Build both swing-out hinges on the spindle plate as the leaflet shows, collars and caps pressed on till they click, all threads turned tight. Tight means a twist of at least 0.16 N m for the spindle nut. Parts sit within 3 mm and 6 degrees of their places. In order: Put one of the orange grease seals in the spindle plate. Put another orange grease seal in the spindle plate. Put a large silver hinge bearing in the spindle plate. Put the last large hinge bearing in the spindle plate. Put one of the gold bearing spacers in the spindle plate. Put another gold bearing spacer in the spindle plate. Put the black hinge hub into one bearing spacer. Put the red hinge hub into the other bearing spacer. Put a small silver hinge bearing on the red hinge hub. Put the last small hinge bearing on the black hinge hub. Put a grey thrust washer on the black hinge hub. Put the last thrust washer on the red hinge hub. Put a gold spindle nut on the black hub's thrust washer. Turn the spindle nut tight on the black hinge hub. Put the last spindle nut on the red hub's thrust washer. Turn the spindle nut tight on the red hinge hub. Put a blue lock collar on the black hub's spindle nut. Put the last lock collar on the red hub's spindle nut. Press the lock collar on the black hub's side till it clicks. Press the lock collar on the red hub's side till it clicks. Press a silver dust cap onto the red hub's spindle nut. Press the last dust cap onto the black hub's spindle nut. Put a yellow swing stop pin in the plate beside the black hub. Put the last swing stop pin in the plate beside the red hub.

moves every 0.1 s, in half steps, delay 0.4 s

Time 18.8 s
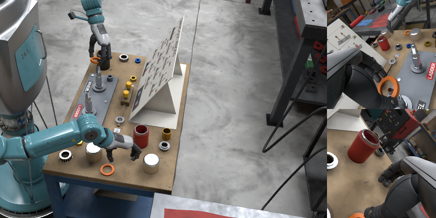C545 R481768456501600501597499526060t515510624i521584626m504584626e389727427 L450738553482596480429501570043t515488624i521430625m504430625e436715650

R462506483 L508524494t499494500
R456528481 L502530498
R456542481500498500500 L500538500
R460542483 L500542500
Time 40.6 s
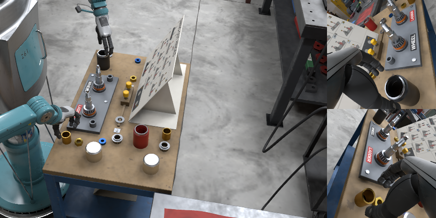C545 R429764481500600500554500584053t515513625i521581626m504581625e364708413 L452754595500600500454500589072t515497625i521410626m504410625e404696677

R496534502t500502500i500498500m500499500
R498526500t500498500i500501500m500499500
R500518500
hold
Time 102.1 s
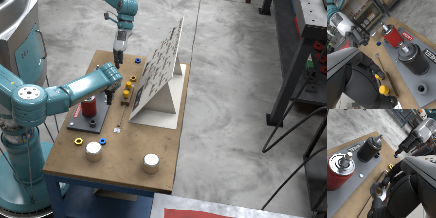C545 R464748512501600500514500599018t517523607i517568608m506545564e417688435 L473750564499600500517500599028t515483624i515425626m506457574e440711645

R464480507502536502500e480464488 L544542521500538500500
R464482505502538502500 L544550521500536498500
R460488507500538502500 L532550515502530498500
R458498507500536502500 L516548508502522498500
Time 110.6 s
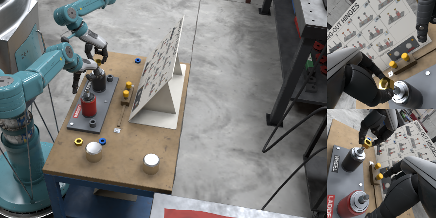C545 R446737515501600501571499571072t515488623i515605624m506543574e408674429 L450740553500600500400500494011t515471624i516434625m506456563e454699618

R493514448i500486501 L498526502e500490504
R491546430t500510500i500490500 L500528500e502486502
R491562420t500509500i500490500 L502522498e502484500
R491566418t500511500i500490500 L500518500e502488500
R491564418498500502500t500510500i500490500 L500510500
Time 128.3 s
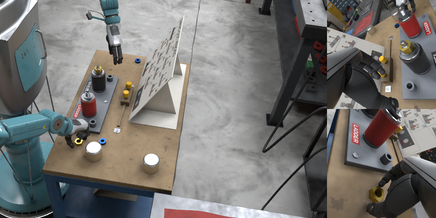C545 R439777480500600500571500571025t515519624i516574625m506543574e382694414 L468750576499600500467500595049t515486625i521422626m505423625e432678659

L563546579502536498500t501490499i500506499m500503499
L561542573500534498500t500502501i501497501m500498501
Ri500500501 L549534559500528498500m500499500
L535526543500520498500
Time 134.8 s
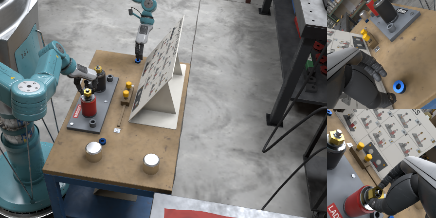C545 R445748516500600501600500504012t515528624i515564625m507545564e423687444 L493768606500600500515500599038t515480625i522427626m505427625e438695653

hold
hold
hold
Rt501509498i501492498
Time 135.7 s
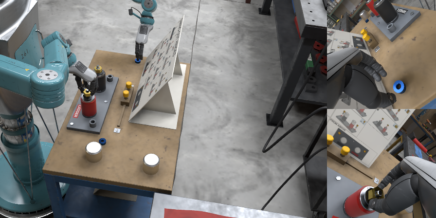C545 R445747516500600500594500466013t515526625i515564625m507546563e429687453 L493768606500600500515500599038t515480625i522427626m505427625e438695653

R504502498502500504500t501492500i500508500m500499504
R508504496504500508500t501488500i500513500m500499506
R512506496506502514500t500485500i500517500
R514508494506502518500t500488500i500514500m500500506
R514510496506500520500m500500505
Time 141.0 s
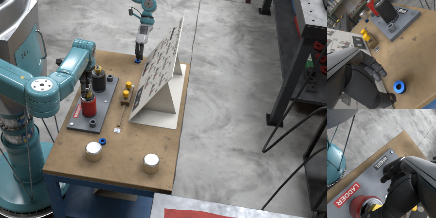C545 R441752526500595469502531595050t517500624i515587625m507543574e427691449 L493768606500600500515500599038t515480625i522427626m505427625e438695653

R536502477t493500500
R521502462t494496500
R501500460t498495500
R483500466t501493500
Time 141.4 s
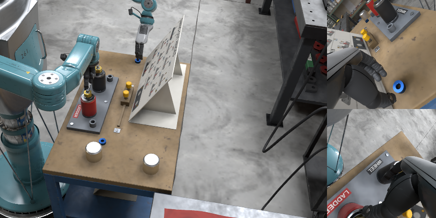C545 R447752531500595469502531595038t518513624i515587625m507543574e429691454 L493768607500600500515500599038t515480625i522427626m505427625e438695653

R468500477t504492500
R458500495t506493500
R462500515t507497500
R473500534t507501500e514492524
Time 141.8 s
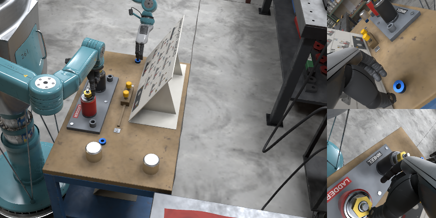C545 R448752523500595469501531595040t510510624i515587625m507543574e426692448 L493768606500600500515500599038t515480625i522427626m505427625e438695653

R493500542t505504501
R515498540t502506501
R532500526t499507501
R542500509500500500500t496507500
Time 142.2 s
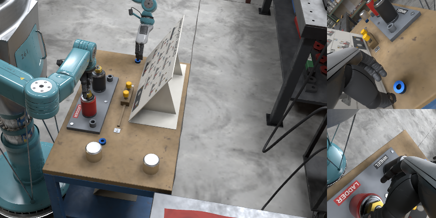C545 R441752525500595469501531595051t516500624i515587625m507543574e426691448 L493768606500600500515500599038t515480625i522427626m505427625e438695653

R540500487
R531502468t490499500
R513502458t491495500
R491502456t491489500
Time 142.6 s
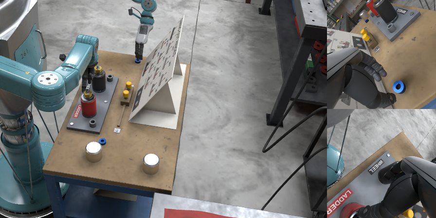C545 R445752531499595469502531595041t525510625i515587625m507543574e429691454 L492768607500600500515500599038t515480625i522427626m505427625e438695653

R491500468t497488499
R512498482t501489499
R520496490t503493500
R506498488t503500501
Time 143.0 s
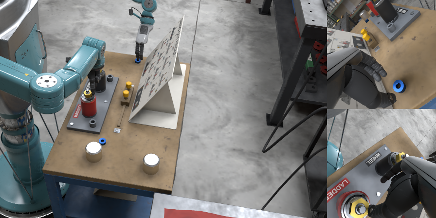C545 R449752524500595469501531595037t511513624i515587625m507543574e427691449 L493768606500600500515500599038t515480625i522427626m505427625e438695653

R494500488t503503501
hold
Rt502502500
hold
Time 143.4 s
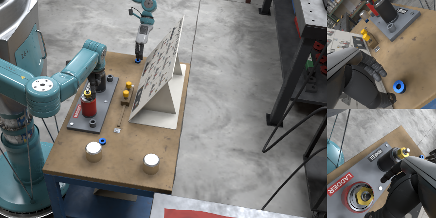C545 R450752521500595469501531595048t512503624i515587625m507543574e425692447 L493768606500600500515500599038t515480625i522427626m505427625e438695653

hold
R496498496506492500500t500502500i500497500
R492494492514482502500t500508500i500492500
R488492488522470504500t500512500i500488500
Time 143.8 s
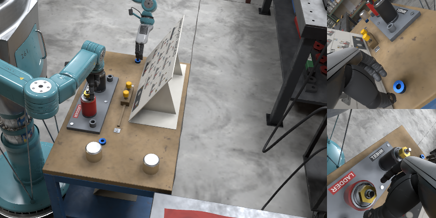C545 R450752520500595469501531595044t515506624i515587625m507543574e425692446 L493768606500600500515500599038t515480625i522427626m505427625e438695653

R484492486528462506500t500511500i500489500
R484492484530460506500t500501500i500498500e476522472
R486492484528462506500t501506499i501493499m500500498
R490492488520470504500t500501500i500498500m499500500
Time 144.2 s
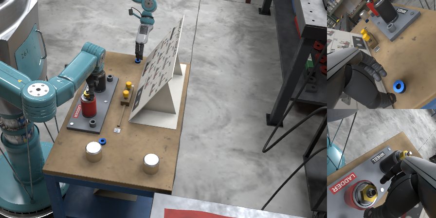C545 R448751519502597478489522597034t515513624i515580625m507543574e422694442 L493768606500600500515500599038t515480625i522427626m505427625e438695653

R494494492514480502500t500503500m500500501
Rt500504500i500496500m500500501
R500500500502498502500t500501500i500501500
Ri500501500
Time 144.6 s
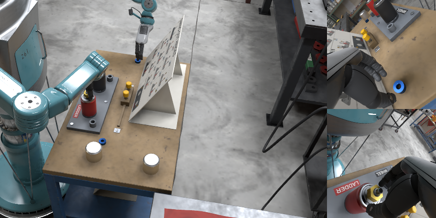C545 R445749517501600497463503593023t515519624i515572625m506543573e418698437 L493768606500600500515500599038t515480625i522427626m505427625e438695653

hold
hold
Rt500504500i500495500
hold
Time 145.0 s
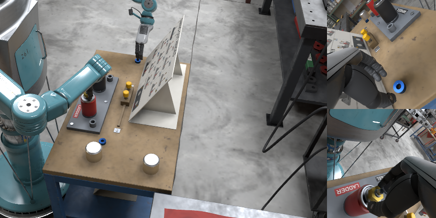C545 R445749516500600501460499591022t515521624i515573625m506543574e418699437 L493768606500600500515500599038t515480625i522427626m505427625e438695653

Rt500504500i500495500
Rt500504500i500495500
Ri500495500
Rt500503500i500495500
Rt500501500i499500500
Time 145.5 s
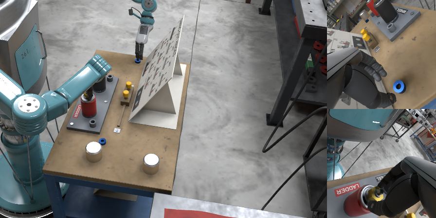C545 R445749516500600500460500592017t515524624i515569625m506543574e418699437 L493768606500600500515500599038t515480625i522427626m505427625e438695653

Rt501512497i502487496m500500499
Rt502525492i504475490m500500497
Rt503534486i506466484
R500500498500516500500m500500497
R500500498500544500500t503534486i506467484m500500497
R498500498500570500500t504533486m500500497
R500500498500586500500i505466484m500500497
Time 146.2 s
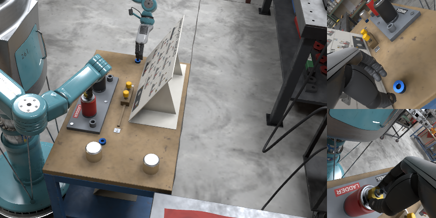C545 R445749516500600500460500592011t516528624i515564625m506543572e418699437 L493768606500600500515500599038t515480625i522427626m505427625e438695653

R500500498500592500500e465478467
R500500498500590500500t508533486m500500497e472492478
R500502498500590500500e480530490
R500502498500592500500t510533486m500500497e492548502
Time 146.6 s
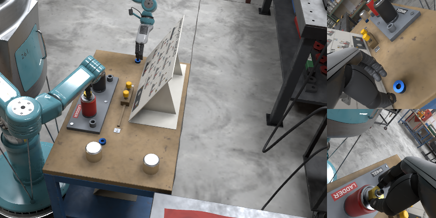C545 R445749516500600500495500600010t512529624i517564625m507543569e411698431 L493768606500600500515500599038t515480625i522427626m505427625e438695653

R500500496500594498500
R502500496500588498500
R502500496500572498500t514533486m500501499
R502500496498542500500
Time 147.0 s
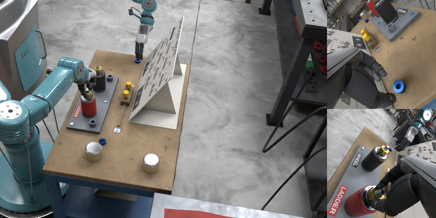C545 R445749516499600500556500583009t510529623i517564625m507544565e407701428 L493768606500600500515500599038t515480625i522427626m505427625e438695653

R502500496498516500500t518533486i504468484m500501499
hold
Rt520534485
Rt515532488i503471488
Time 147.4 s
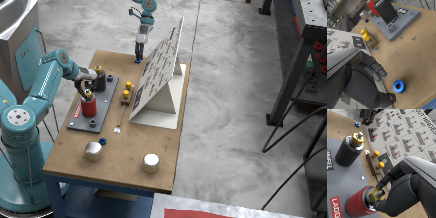C545 R445749517500600501591499542009t506530623i518563625m507544564e412706433 L493768607500600500515500599038t515480625i522427626m505427625e438695653

Rt515525491i502475491m500500501
Rt511512499i500492499m499497516
Rt506489504i500520503m498512546
Rt507467502i502531501m497541558
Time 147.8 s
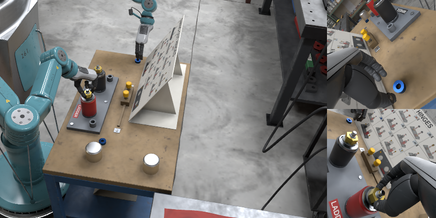C545 R445749517500600501592499540010t507529623i517563625m507545563e412707433 L493768606500600500515500599038t515480625i522427626m505427625e438695653

Rt502463498i503531499m498558543
R500500500t504471496i504523497m500547518
Rt503486497i504514497
Ri502509498m500513500
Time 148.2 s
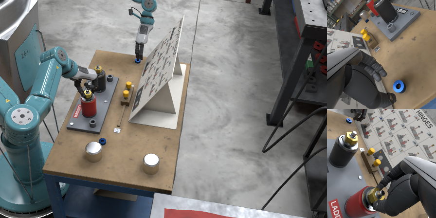C545 R445749516500600501592499539020t511524626i516572628m505545595e412706433 L493768606500600500515500599038t515480625i522427626m505427625e438695653

hold
hold
R502484496500502500500t500505501i500499500m500500499 L492514502
R508472484500504500500t500510501i500494501m500493500 L486528502
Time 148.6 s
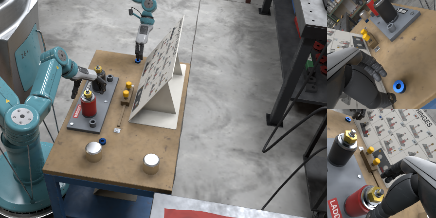C545 R445749516500600500592500539096t515490624i521603625m504600626e412706433 L493768606500600500515500599038t515480625i522427626m505427625e438695653

R519492458500512500500t500515501i500489501m500488500 L486536502
R529522432500518500500t500513500i500492499m500488500 L490536500
R533540417500522502500t500512500i500495499m500488500 L494528498
R537544413500522500500t500512500i500494499m500488500 L498518498
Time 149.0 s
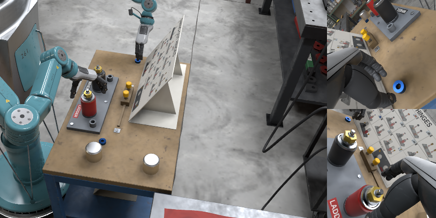C545 R445747515500600500593500538096t515491624i521603625m504605625e411705432 L492770607500600500515500599038t515480625i522427626m505427625e438696654

R537542415500522500500t500514500i500489500m500488500e449498467 L500508500
R537542415500522500500t500506500m500488500e456496473
R535546419500520500500t500503500i500489500m500493500
R531550426500518500500t500502500i500495500m500495500
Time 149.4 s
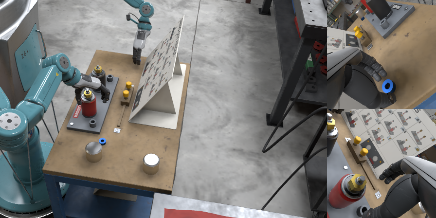C545 R451751501500600500597500525069t515507624i521592626m504590625e401706424 L490777606500600500515500599038t515480625i522427626m505427625e438699653

R523550452498514498500i500495500m500496500
R510546476498508498500t500503500i500496500m500497500
R502528494t500506499i500494499m500497499
R500510500t500501500i500498500m500499500 L500502500
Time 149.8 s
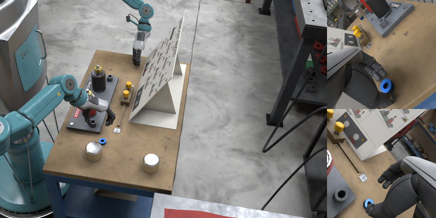C545 R459761484499600500599501511047t515516625i521579626m504577625e392706420 L490777606500600500515500599038t515480625i522427626m505427625e438700653

hold
R500500500m500501500
Li499499500
Lt500494500i499506500m500505500
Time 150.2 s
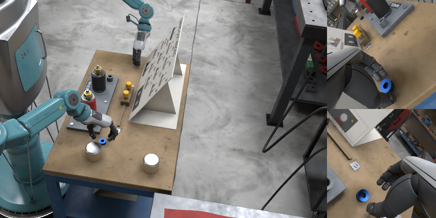C545 R461768479500600500600500506037t515521624i521573625m504573625e391709420 L490777607500600500515500599038t515480625i522427626m505427625e438700653

Li500506500
Lt500494500i500506500
Lt500495499i500507499m500505500
Lt500495500i500507500
Li500506500m500505500
